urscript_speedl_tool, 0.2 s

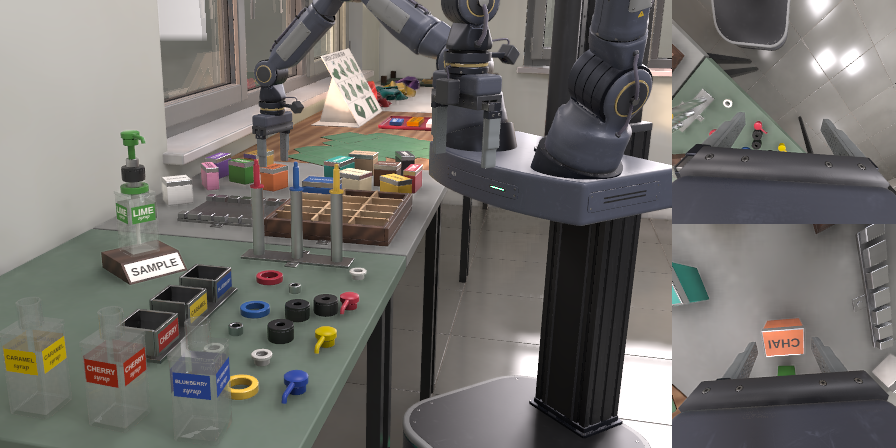R -163 417 1936, 0 100 0, -57 0 -82, 78. L 195 236 1143, 0 100 0, 49 0 -87, 110. Base. Camera 495, 0 29 96, 100 0 0

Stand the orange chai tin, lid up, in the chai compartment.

speedl(in_tool([-0.004, -0.002, 0.089, 0.00, 0.00, 0.00]), a=5) # right
rq_move(75) # right
speedl(in_tool([0.000, 0.000, 0.000, 0.00, 0.00, 0.00]), a=5) # left
rq_move(0) # left
set_base([0.000, 0.000, 0.00])
